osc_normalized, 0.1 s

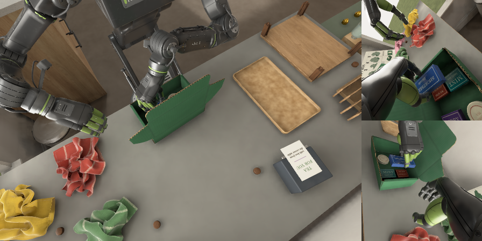R 339 -353 174, 5 7 -100, 68 73 8, 41, tips 15 19 124, 21 75 125, 4 75 125, -13 76 122, -27 78 109. L 371 -158 124, 31 2 -95, -5 100 1, 25, tips 15 -19 124, 15 -73 125, 6 -45 63, -10 -42 56, -22 -41 51. Base. Camera 713 -220 741, -36 16 -92, 53 84 -6

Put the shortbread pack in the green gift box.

[0.000, 0.000, 0.000, 0.000, 0.000, 0.000, 0.14, 0.000, 0.000, 0.000, 0.000, 0.000, 0.000, 0.000, 0.000, 0.000, 0.000, 0.000, 0.000, 0.000, 0.000, 0.000, 0.000, 0.000, 0.000, 0.000, 0.000, 0.000, 0.80, 0.000, 0.000, 0.000, 0.000, 0.000, 0.000, 0.000, 0.000, 0.000, 0.000, 0.000, 0.000, 0.000, 0.000, 0.000, 0.000, 0.000, 0.000]
